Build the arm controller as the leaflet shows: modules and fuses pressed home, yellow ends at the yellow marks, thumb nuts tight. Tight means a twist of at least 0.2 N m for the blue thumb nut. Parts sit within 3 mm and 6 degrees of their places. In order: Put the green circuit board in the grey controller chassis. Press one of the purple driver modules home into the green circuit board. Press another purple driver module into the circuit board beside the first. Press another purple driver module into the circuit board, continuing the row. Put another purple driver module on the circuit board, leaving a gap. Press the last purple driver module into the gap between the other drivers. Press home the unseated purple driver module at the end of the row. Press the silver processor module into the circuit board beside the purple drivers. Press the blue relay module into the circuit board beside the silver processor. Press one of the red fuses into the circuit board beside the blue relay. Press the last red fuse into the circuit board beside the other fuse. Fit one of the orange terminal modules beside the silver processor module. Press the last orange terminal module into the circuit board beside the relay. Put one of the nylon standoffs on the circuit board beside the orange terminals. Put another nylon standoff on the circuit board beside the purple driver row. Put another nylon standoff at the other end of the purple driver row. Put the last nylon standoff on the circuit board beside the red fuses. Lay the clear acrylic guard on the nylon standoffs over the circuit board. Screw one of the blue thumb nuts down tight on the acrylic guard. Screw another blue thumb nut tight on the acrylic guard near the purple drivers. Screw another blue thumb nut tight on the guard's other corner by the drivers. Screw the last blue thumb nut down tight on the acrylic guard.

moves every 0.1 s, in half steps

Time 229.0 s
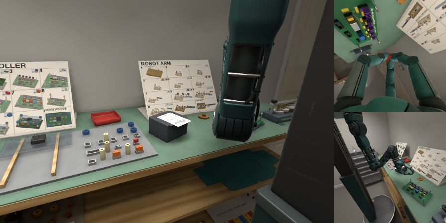C520 R573546440526553581482420558001t500487652i506503650m494504650e540541351

R553502542523554556500i487483488m514482486
R546504540520552559500i487483488m514482486
R539508538517550562500i487483488m514482486
R533512534512550565500i487483488m514482486
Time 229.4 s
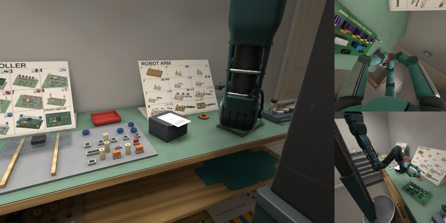C520 R583547449533555576540418542001t500487652i506503650m494504650e547538361

R530516529504554568500i488483488m514481486
R523518520499556571500t500527482i488483488m514481486
R516520510491560574500i488483488m513481486
R511520501481562575500i488483488m513481486
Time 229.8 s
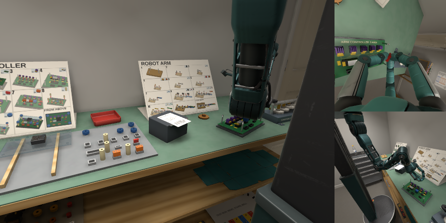C520 R587552452529575559588455514001t500487652i506503650m494504650e555533369

R505520490470564574500i488483489m513481487
R500520479463566570500i489483489m513481487
R494514468455568564500i489483489m513481487
R498508465450568557500i489483489m512481487
